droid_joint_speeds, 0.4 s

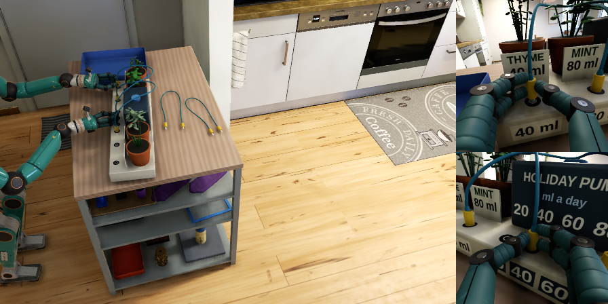R joints 57 13 -45 86 -35 -38 148, 645 97 75, 91 40 -6, 41 -90 16, 5, tips 0 -10 144, 12 12 146, -12 12 146. L joints 25 32 5 100 -144 18 -101, 644 339 84, 99 -17 -3, -17 -98 -12, 6, tips 0 11 144, 12 -12 146, -12 -12 146. Torso joints 432. Base. Camera 882 -1432 1293, 13 70 -70, 99 -16 2

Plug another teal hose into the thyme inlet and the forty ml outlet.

[0.00, 0.00, 0.00, 0.00, 0.00, 0.00, 0.00, 1.00, 0.000, 0.000, 0.000, 0.000, 0.000, 0.000, 0.000, 0.000, 0.000, 0.00, 0.01, 0.00, 0.00, 0.00, 0.01, 0.00, 1.00, 0.000, -0.010, -0.008, 0.000, 0.010, -0.005, 0.000, 0.008, -0.005, 0.000, 0.000, 0.000, 0.000]
